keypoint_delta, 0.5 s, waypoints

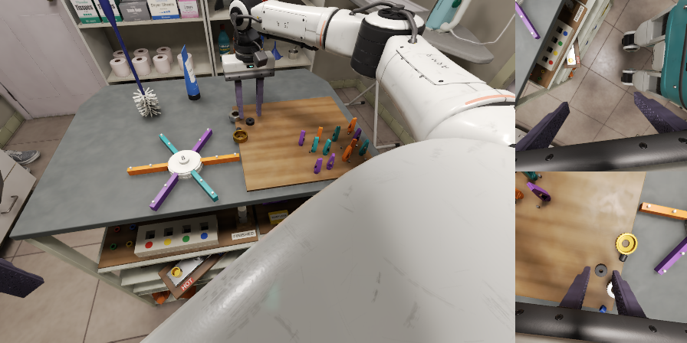R -24 419 583, 0 100 0, -98 0 -21, 42. L -229 301 26, 1 100 0, 76 -1 -65, 128. Base. Head -42 50. Camera 470, 0 77 64, 100 0 0

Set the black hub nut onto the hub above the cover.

R500512500490501498510501502 L496511528479500539535498480 B500500500 E501500
